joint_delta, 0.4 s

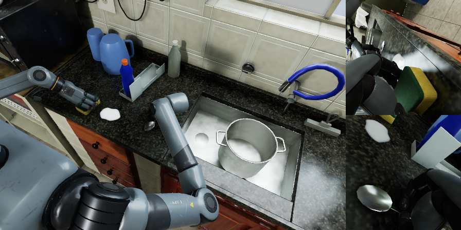R joints 29 44 -36 112 64 -68 -17, 531 -84 869, 0 -1 -100, 38 92 -1, 0, tips 17 34 107, 24 53 109, 6 44 72, -13 40 64. L joints -11 67 -4 115 -81 53 83, 442 232 896, 50 -5 -87, 8 100 -1, 53, tips 17 -12 123, 27 -82 125, 6 -80 124, -15 -77 121. Torso joints 646. Camera 51 -378 1654, 55 25 -80, 46 -89 4

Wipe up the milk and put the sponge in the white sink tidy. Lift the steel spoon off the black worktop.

R500500500499500501499501t501504498i500497498m500500496r500500496 L499509511509503501515483t500494500i500505500m500504500r500504500
